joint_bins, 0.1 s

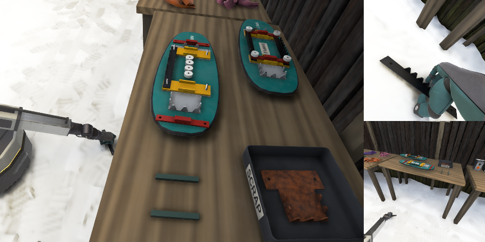R joints -20 61 224 18 -26 -27, 713 290 -3, 0 0 -100, 83 55 0, 15, tips 17 23 104, 17 71 105, 6 36 86, -9 31 79, -18 32 71. Torso joints 35. Base. Camera 1164 -660 1338, 3 68 -73, 99 7 10

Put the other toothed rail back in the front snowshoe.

128 128 128 128 128 128 33 128 130 128 129 126 128 128 128 128 128 128 128 128 128 128 128 128 128 128
